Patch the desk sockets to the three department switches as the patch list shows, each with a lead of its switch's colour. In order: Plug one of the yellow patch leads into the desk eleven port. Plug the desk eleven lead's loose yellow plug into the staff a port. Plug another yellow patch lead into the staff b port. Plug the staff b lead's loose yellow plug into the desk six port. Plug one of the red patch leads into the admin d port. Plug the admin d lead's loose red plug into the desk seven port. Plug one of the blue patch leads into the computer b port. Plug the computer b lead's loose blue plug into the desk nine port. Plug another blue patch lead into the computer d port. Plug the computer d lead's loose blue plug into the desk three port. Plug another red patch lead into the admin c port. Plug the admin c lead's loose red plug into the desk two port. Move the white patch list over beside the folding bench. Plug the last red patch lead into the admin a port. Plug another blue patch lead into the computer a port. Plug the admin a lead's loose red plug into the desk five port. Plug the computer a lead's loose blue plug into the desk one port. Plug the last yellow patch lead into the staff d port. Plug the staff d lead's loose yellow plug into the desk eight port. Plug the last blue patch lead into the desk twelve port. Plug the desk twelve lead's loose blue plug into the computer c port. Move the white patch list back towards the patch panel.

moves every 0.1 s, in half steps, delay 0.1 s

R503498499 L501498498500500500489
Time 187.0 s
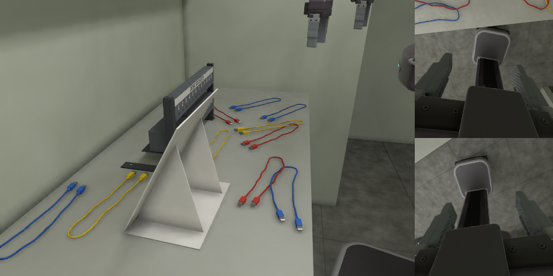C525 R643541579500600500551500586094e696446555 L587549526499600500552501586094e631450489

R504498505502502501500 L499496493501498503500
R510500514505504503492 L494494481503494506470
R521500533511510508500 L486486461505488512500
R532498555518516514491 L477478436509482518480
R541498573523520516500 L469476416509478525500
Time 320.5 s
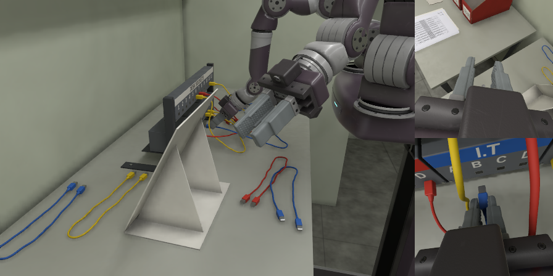C525 R503626546433572517524500597014e556516535 L516557367430553452444500583029e587469420

R495498502
R489498503
R485500503
R484500505
R484498505
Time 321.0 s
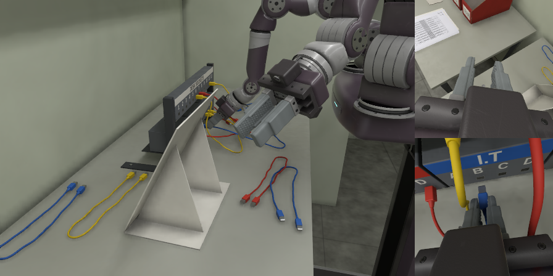C525 R499626546433572517524500597014e555517535 L516557367430553452444500583029e587469420

R484498505
R486498506
R488500505
R491500504
R492500503
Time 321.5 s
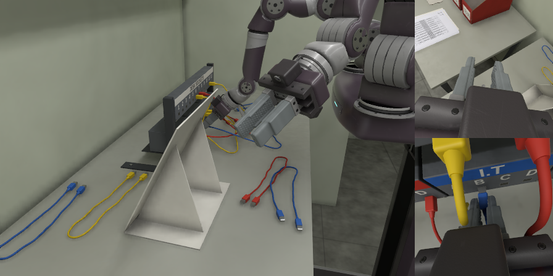C525 R496626547432572517524500597014e554518535 L516557367430553452444500583029e587469420

R492500503500500500500
hold
hold
hold
R491500504
R487500504
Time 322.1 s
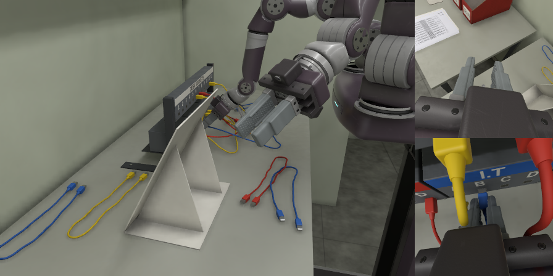C525 R495626547432571517524499597014e554519535 L516557367430553452444500583029e587469420

R481502506
R478502507
R476498508
R474496507
hold
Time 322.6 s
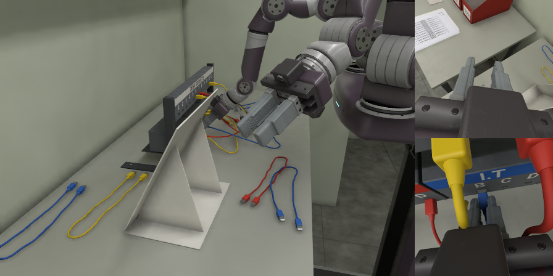C525 R495626548433572517524500597014e554519536 L517557367430553452444500583029e587469420

R477500506
hold
hold
R478498507
R478496507
R476494508
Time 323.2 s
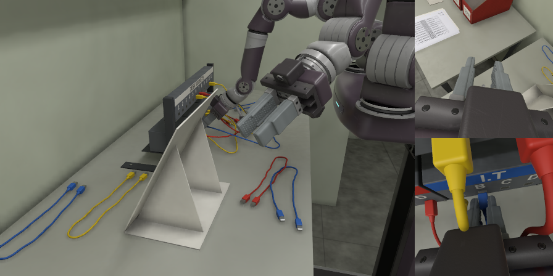C525 R494626548433572517524499597014e554519536 L517557367430553452444500583029e587469420

hold
R477496506
R478498504
R479500505
hold
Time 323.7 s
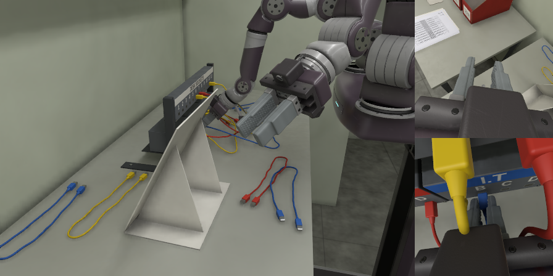C525 R494626548433573517524499597014e554519536 L517557367430553452444500583029e587469420

hold
R479498505
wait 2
R478496507
hold
R477494509
R476494508
R476496508
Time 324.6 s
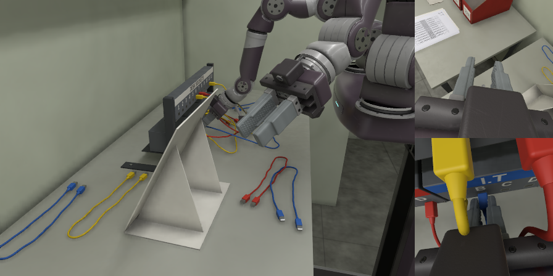C525 R493626548434573517524499597014e554519536 L517557367430553452444500583029e587469420

R475498505
R475500505
R476500508
hold
R476498508
hold
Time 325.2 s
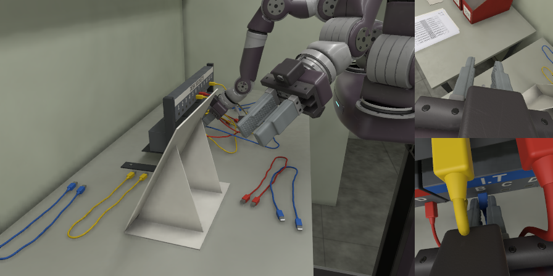C525 R493626548434573517524499597014e554519536 L517557367430553452444500583029e587469420

hold
R481498506
R488498505
R494498503
R499498502501500503510
hold
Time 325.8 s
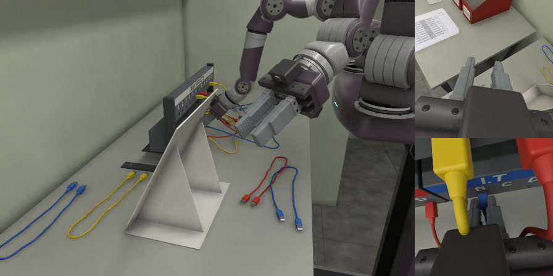C525 R493626548433572517524499597014e554519536 L516557367430553452444500583029e587469420

R500498500
R502498501
R502496501
R502492501
R504484500
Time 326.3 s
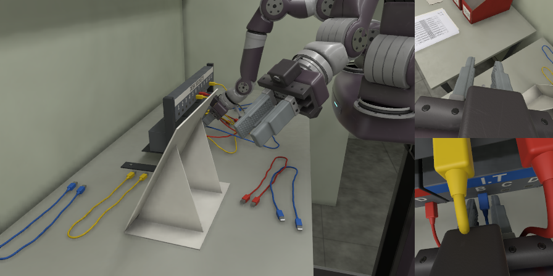C525 R493626548432572517524499597024e554519536 L516557367430553452444500583029e587469420

R512466499498500499500
R520450497497500496503
R536434492497500492503
R554426487496500487500
R562428485495500484500
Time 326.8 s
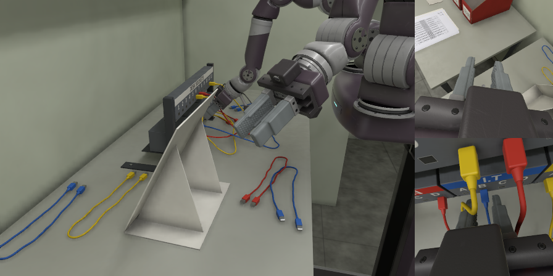C525 R499614546435574516524500597027e558508535 L516557367430553452444500583029e587469420

R557436487495500484500
R541454490498500487500
R528472494497500492500
R514488498
hold
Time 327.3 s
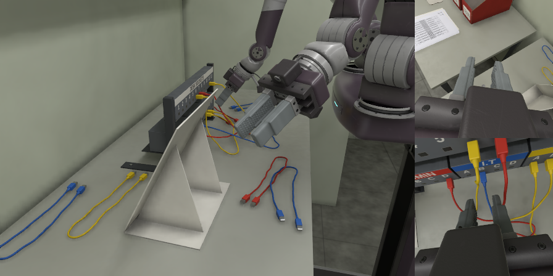C525 R510602544443581514524500597027e569491533 L516557367430553452444500583029e587469420

R502498501
hold
hold
R497504501501500503500
R489514503503500506500
R478532507504500513500
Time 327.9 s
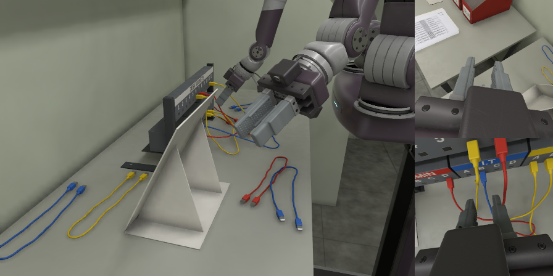C525 R510602544443581514524500597027e569491533 L516557367430553452444500583029e587469420

R470544509504498518500
R465550511505500521500
R468548510505500521500
R478536507503500515500
R487520504502500510500
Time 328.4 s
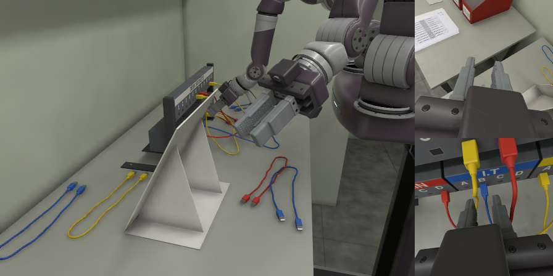C525 R502614546431571517524499597027e560506534 L516557367430553452444500583029e587469420

hold
R502500501501500503500
hold
R502500501
hold
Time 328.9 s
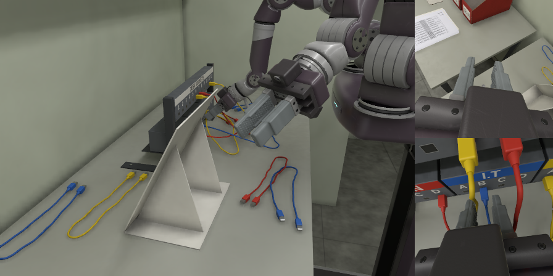C525 R500616546428567518524500597027e558511534 L516557367430553452444500583029e587469420

R496502503
R492504503
R484510505
R476516508
R477520509
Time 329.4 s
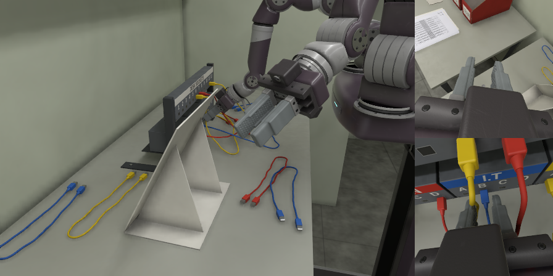C525 R497618547428567518524500597027e557513535 L516557367430553452444500583029e587469420

R484524505
R491524504
R496520503
R497514501
R499510502
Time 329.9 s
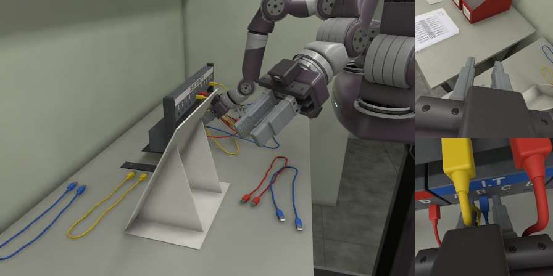C525 R493624548428567518524499597027e555519536 L516557367430553452444500583029e587469420

hold
hold
R502498501500500500473
hold
hold
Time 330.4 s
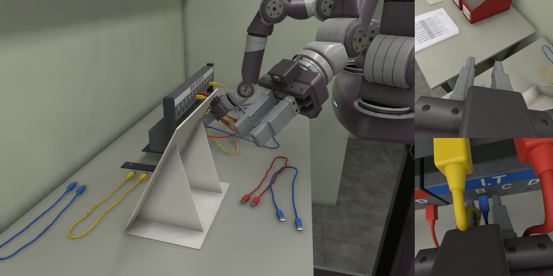C525 R492626548428567518524499597015e554521536 L516557367430553452444500583029e587469420

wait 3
R496498503
R489496503
R484496505
R480494508
R476496508
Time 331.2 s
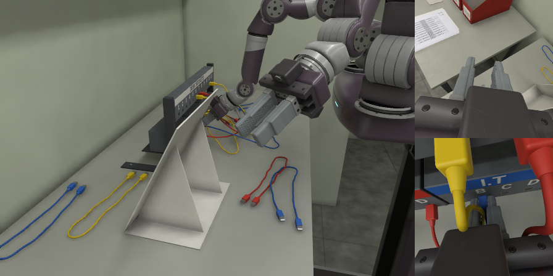C525 R492625548429568518524499597014e554521536 L516557367430553452444500583029e587469420

R474500507
R473502508
hold
hold
R473500508
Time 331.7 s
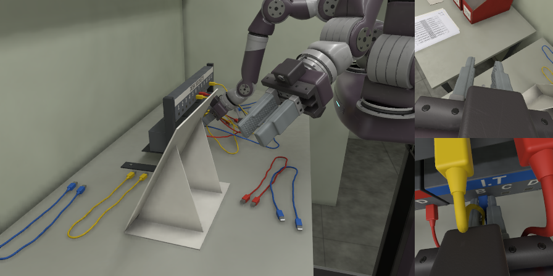C525 R492625548429568518524499597014e554521536 L517557367430553452444500583029e587469420

hold
hold
R480498508
R487498504
R494498503
R499498502501498503510
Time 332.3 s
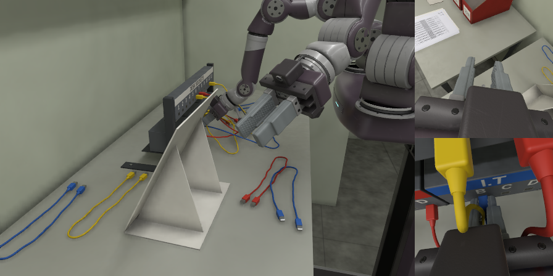C525 R492625548429568518524499597014e554521536 L516557367430553452444500583029e587469420

R499498502499498502509
hold
hold
R502496501
R503492499500500500500
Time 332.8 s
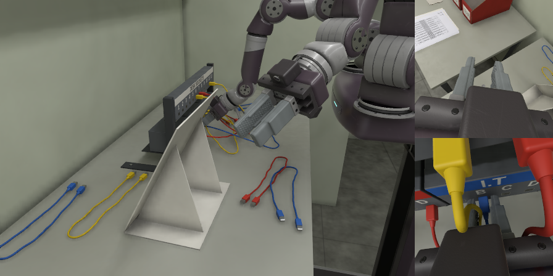C525 R492625548428567518524500597023e554521536 L516557367430553452444500583029e587469420

R505484498
R512468499499500497500
R520452497498500495503
R538436493497500489500
R557430487495500479500
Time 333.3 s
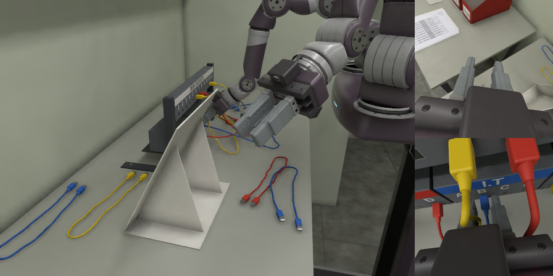C525 R495619548429568518524500597026e557514535 L516557367430553452444500583029e587469420

R562430485494500477500
R557438487495500479500
R541458490495500484500
R526474493497500489503
R514488498
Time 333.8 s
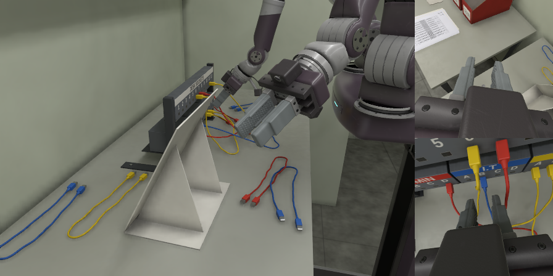C525 R508603544441579514524500597026e568493533 L516557367430553452444500583029e587469420

R506496501499500497500
hold
hold
hold
hold
R509498509500504500500
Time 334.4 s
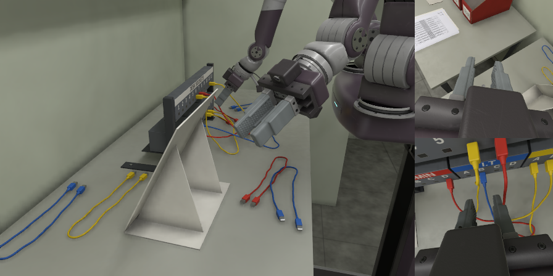C525 R510602544443581514524500597029e570491533 L516557367430553452444500583029e587469420

R520496522502510501497
R535496541501518503500
R551498558501526503500
R562498571503532504500e508492527 Le502500501
R569498579504536505500
